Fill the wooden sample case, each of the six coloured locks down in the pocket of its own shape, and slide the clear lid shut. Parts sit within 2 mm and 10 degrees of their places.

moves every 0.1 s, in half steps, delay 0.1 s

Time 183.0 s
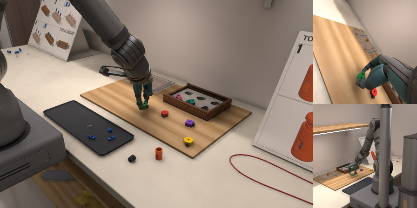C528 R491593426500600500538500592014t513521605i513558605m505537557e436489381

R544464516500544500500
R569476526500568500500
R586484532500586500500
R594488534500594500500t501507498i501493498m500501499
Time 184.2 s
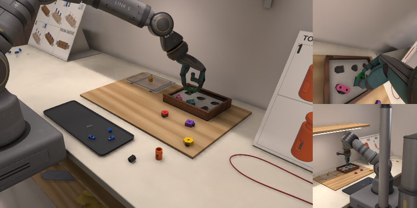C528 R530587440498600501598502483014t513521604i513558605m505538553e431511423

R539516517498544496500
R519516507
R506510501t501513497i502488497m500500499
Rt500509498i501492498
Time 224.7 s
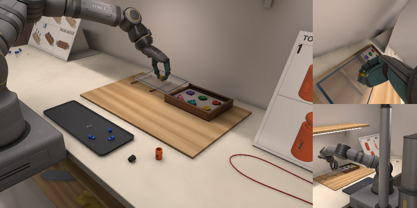C528 R504589467508599508580498440008t513530604i521549605m505551605e414525435

R498502496497500505500
R502506497494500510500
R504510500490500513500
R506512501492500514500
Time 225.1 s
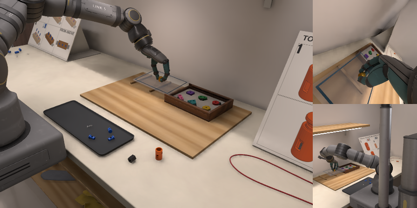C528 R504590466505600506580499440008t512530604i521549605m505551605e414525435

R506510501494500510500
R507508500t502510497i498493498m501494498
R511504493501500503500
R516500486
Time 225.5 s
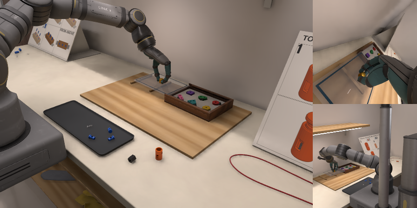C528 R505592466500600502580501440008t513529604i521549605m505551605e419526435

R520500482501500498500
R519500481498500496500
R516500486496500495500
R512500488494500494500
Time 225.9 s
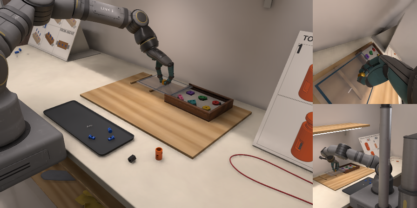C528 R507592464501600502580501440008t513529604i520549605m506550605e420526435

hold
hold
hold
hold
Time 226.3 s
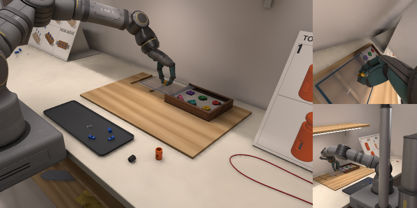C528 R508592463503600500580498440008t513529604i520549605m506550605e420527435

R514498485
R530498471500502500500e513504498
R548496452
R561498439
R568498432
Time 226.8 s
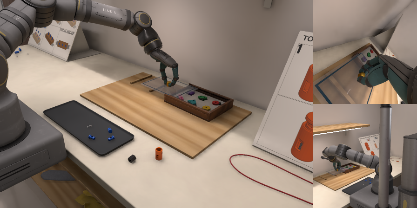C528 R513592458503600500579497439008t513529604i520549605m506550605e423527435

R571498426
R571498426
R570498428
R562498437
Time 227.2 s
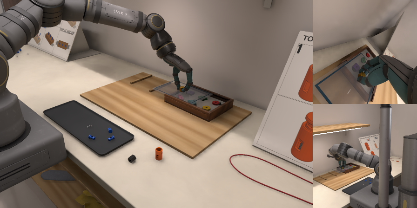C528 R524592447503600500579498439008t513529604i520549605m506550605e430527432

R549498451
R534498464
R522498476
R514498485
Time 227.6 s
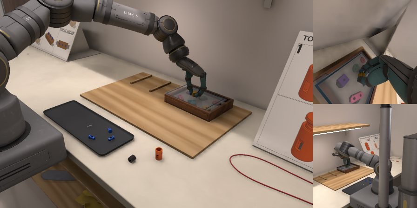C528 R531592440503600500579498439008t513529604i520549605m506550605e435526431

R509498489
R506498494
hold
hold
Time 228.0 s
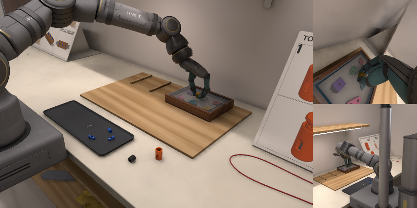C528 R533592438503600500579498439008t513529604i520549605m506550605e436526430

hold
R501500498t501506499i499497499m500498499
Rt500499500i500499500m500499500
Ri500501500m500501500
Rt500499500i500502500m500502500
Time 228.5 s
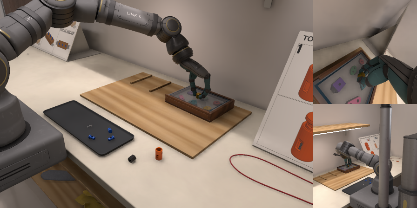C528 R533592438503600500579497439010t513527605i521549606m506550605e436527430

R500498500t500499500i500503500m500503500
Rt500498500i500503500m500503500
Rt500495500i500506500m500505500
Rt500496500
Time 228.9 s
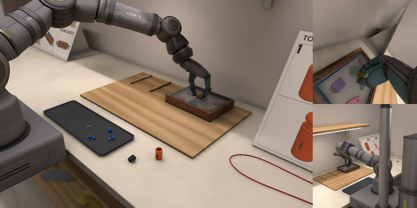C528 R533592438503600500579497439015t513525605i521552606m506554605e436527430

hold
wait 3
R500494500
R500486500
R498472499501500503500t500495500i499504500m500504500
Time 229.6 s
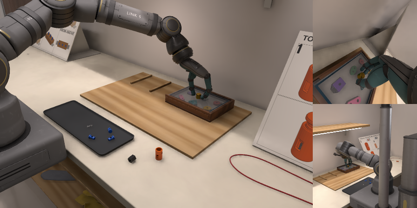C528 R533592438503600500579497439022t513522605i521557606m506557605e436526430

R496456495501500506500t500493500i499507500m500507500
R483446489500500507500
R465442481
R445450471
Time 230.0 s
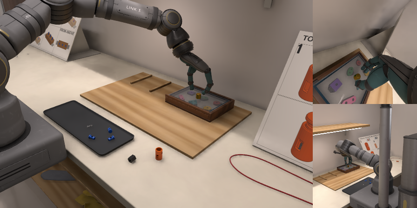C528 R532586437501600500579499439034t513517605i520563606m506563605e436523429

R428460460
R425474461
R435484465e435462495
R453492473
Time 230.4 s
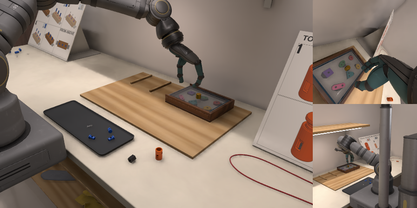C528 R523579432500600500580500439036t513515605i520564606m506564605e426514427

hold
hold
hold
hold
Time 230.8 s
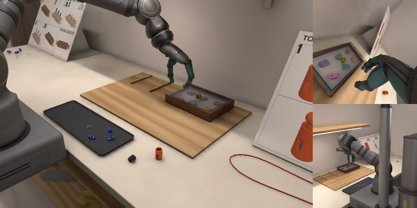C528 R517578429500600500580500439036t513515605i520564606m506564605e420511427

R500500500
hold
hold
hold
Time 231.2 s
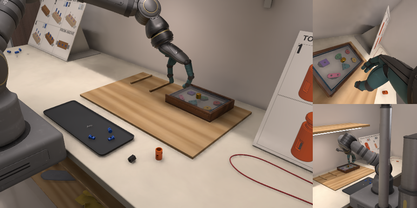C528 R517578429500600500579500439036t513515605i520564606m506564605e420511427

hold
hold
hold
hold
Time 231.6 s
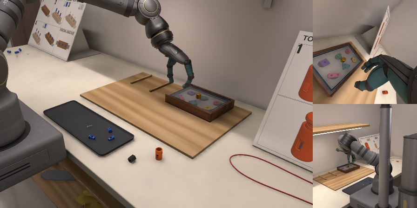C528 R516578429500600500579500439036t513515605i520564606m506564605e420511427

done
